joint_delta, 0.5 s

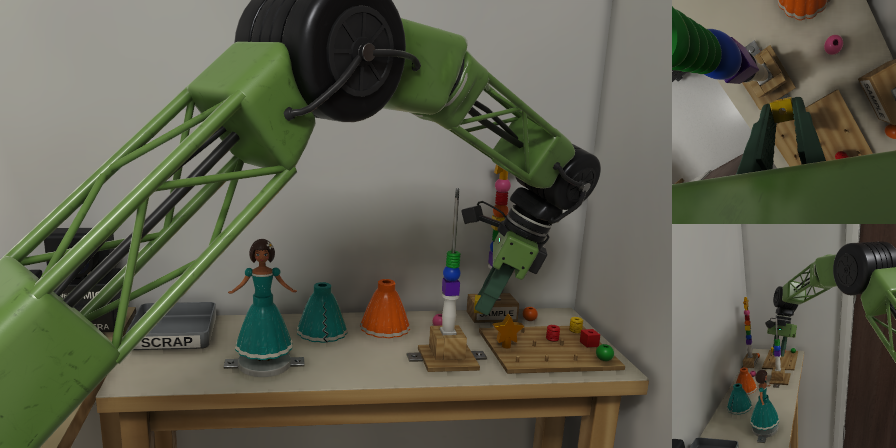R joints 5 47 69 18 78 -133, 978 -11 70, -20 32 -93, 85 52 0, 21. Torso joints 411. Base. Camera 173 -495 465, 68 68 -27, 71 -70 1

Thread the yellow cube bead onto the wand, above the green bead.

R514463477541493704494 B500500500
